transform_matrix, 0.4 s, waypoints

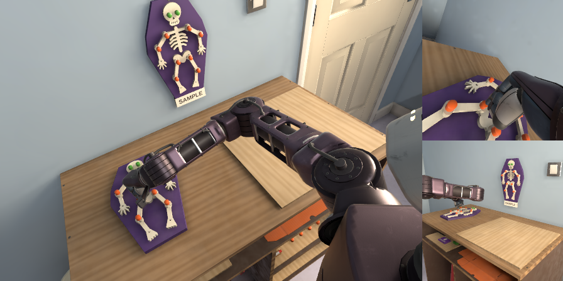R 556 -286 54, 16 -2 -99, 92 -36 16, 0, tips 18 37 68, 15 40 105, 5 37 62, -8 34 56, -19 33 51. Base. Camera 219 83 640, 17 -70 -69, -99 -11 -13
matrix: 0.354 0.921 0.164 0.556 0.934 -0.357 -0.016 -0.286 0.044 0.159 -0.986 0.054; gripper: 0.000; thumb: 0.018 0.037 0.068; index: 0.015 0.040 0.105; middle: 0.005 0.037 0.062; ring: -0.008 0.034 0.056; little: -0.019 0.033 0.051
base: 0.000 0.000 0.000

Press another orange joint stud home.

matrix: 0.347 0.924 0.161 0.623 0.937 -0.349 -0.014 -0.304 0.043 0.156 -0.987 0.064; thumb: 0.018 0.038 0.068; index: 0.015 0.041 0.105; middle: 0.005 0.037 0.063
